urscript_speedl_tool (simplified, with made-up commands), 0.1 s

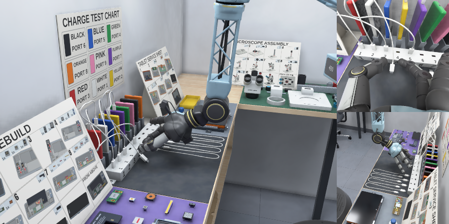R -72 501 1000, -81 56 18, 21 -1 98, 27, tips 0 -26 176, 30 123 159, 0 24 178, -30 125 157. Base. Camera 574, 0 36 93, 100 -1 0

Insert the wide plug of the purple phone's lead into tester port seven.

speedl(in_tool([-0.035, -0.006, -0.084, -0.12, 0.00, 0.08]), a=5)
rq_move(210)
set_thumb([0.000, 0.000, 0.000])
set_index([0.000, 0.000, 0.000])
set_middle([0.000, 0.000, 0.000])
set_ring([0.000, 0.000, 0.000])
set_base([0.000, 0.000, 0.00])
